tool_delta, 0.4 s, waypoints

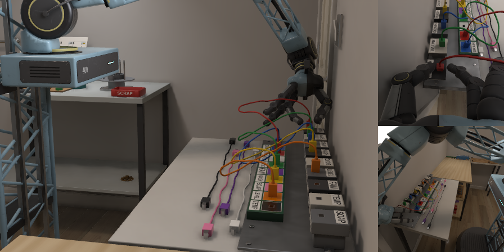R 361 304 1440, -7 66 -75, -98 9 16, 29, tips 0 -27 176, 30 121 160, 0 25 178, -30 124 157. Base. Camera 394, 0 22 97, 100 0 0

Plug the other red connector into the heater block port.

R551497426499496500503t500496501i500503497m500499500r500501500 B500500500
